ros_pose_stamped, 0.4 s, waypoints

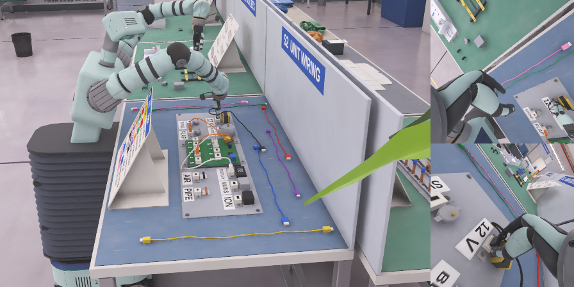R 561 31 838, 7 0 -100, 0 100 0, 12, tips 12 21 104, 13 56 105, 6 36 58. L 502 266 1068, 2 -76 -65, 34 -60 72, 17, tips 13 -19 105, 13 -60 105, 5 -36 62. Base. Camera 374 -2057 1660, 8 91 -42, 100 -9 -2
right_pose: {position: {x: 0.5612, y: 0.0310, z: 0.8378}, orientation: {x: -0.001, y: 0.999, z: 0.002, w: 0.037}}
right_gripper: {position: 0.0124}
right_thumb: {thumb_x: 0.0123, thumb_y: 0.0212, thumb_z: 0.1044}
right_index: {index_x: 0.0129, index_y: 0.0563, index_z: 0.1053}
right_middle: {middle_x: 0.0057, middle_y: 0.0362, middle_z: 0.0580}
left_pose: {position: {x: 0.5015, y: 0.2657, z: 1.0679}, orientation: {x: 0.893, y: 0.162, z: -0.064, w: 0.416}}
left_gripper: {position: 0.0169}
left_thumb: {thumb_x: 0.0129, thumb_y: -0.0187, thumb_z: 0.1046}
left_index: {index_x: 0.0129, index_y: -0.0602, index_z: 0.1052}
left_middle: {middle_x: 0.0051, middle_y: -0.0362, middle_z: 0.0619}
base: {forward: 0.0000, left: 0.0000, turn_left: 0.000}

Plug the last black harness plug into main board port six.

right_pose: {position: {x: 0.5620, y: 0.0079, z: 0.9241}, orientation: {x: -0.059, y: 0.989, z: 0.041, w: 0.128}}
right_gripper: {position: 0.0204}
right_thumb: {thumb_x: 0.0133, thumb_y: 0.0167, thumb_z: 0.1044}
right_index: {index_x: 0.0128, index_y: 0.0624, index_z: 0.1053}
right_middle: {middle_x: 0.0056, middle_y: 0.0366, middle_z: 0.0626}
left_pose: {position: {x: 0.5010, y: 0.2659, z: 1.0682}, orientation: {x: 0.893, y: 0.162, z: -0.064, w: 0.415}}
left_thumb: {thumb_x: 0.0127, thumb_y: -0.0189, thumb_z: 0.1046}
left_index: {index_x: 0.0129, index_y: -0.0606, index_z: 0.1054}
left_middle: {middle_x: 0.0048, middle_y: -0.0365, middle_z: 0.0621}
